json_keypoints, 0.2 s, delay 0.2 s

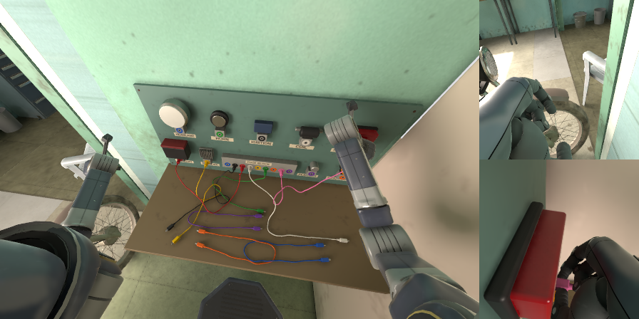R 611 -339 279, 51 -8 -86, -16 -99 0, 0, tips 14 38 105, 18 59 110, 7 45 63, -10 43 56, -22 42 51. L 478 638 164, 48 16 -86, 18 -98 -9, 25, tips 16 -20 106, 16 -75 107, 6 -43 74, -10 -40 66, -22 -39 59. Base. Camera 110 13 757, 64 9 -76, 15 -99 0
{"right": {"points": [550.6, -329.1, 382.1, 613.1, -329.0, 279.2, 609.8, -348.7, 279.1], "thumb": [14.1, 37.7, 104.7], "index": [18.2, 59.4, 109.8], "middle": [6.7, 45.1, 62.8], "ring": [-9.8, 42.9, 55.5], "little": [-21.8, 41.8, 50.5]}, "left": {"points": [420.8, 618.4, 267.3, 481.8, 615.8, 161.6, 474.0, 659.5, 165.5], "thumb": [16.2, -19.5, 106.1], "index": [16.3, -74.9, 107.5], "middle": [6.5, -43.2, 74.1], "ring": [-9.7, -40.5, 66.0], "little": [-21.5, -39.3, 59.2]}, "base": [0.0, 0.0, 0.000]}

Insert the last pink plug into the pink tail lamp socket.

{"right": {"points": [550.2, -331.9, 386.0, 612.8, -330.8, 283.0, 609.2, -352.5, 282.9], "thumb": [14.1, 35.2, 105.0], "index": [18.2, 62.1, 109.9], "middle": [6.7, 45.0, 62.8], "ring": [-9.9, 42.8, 55.4], "little": [-21.4, 41.8, 50.6]}, "left": {"points": [441.6, 582.0, 263.2, 501.4, 575.9, 157.0, 498.7, 620.1, 162.3], "thumb": [16.6, -19.3, 106.2], "index": [16.1, -75.0, 107.4], "middle": [5.7, -43.1, 73.8], "ring": [-9.8, -39.7, 65.4], "little": [-21.4, -39.2, 58.5]}, "base": [-0.1, 0.2, 0.000]}
